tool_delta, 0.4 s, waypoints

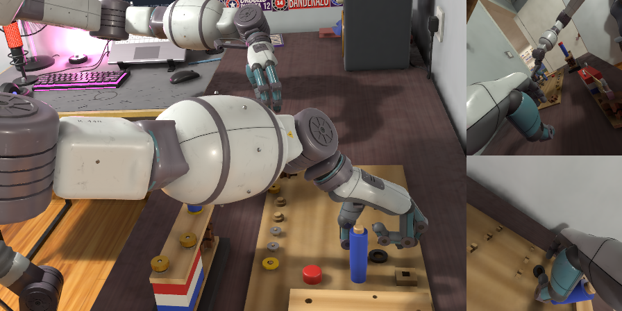R 194 602 772, 4 100 0, 99 -4 -16, 25, tips 24 27 134, 25 90 135, 9 54 93. L 31 536 1277, 8 90 -42, -17 43 89, 60, tips 21 -18 153, 30 -98 154, 6 -99 154. Base. Camera 634, -4 46 89, 100 10 0

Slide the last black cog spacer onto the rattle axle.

R501496524499500501499t500500499i500500500m499500500 L500500500500500500499t500500500i500500500m500501500 B500500500
